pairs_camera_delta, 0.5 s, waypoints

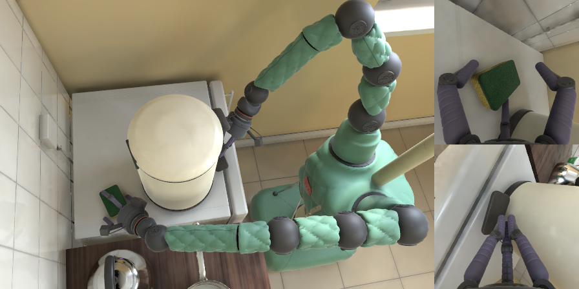R 10 29 1251, -47 79 39, 10 49 -87, 6. L -344 188 1193, -73 -33 60, -28 -66 -69, 102. Camera 1236, 8 -39 -92

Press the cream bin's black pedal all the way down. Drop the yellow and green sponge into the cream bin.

R: position x=-2 y=+8 z=+20 rotation rx=+0.0 ry=-0.1 rz=+0.1 grip=+2 | L: position x=-1 y=+2 z=+7 rotation rx=-0.1 ry=+0.0 rz=+0.0 grip=-44
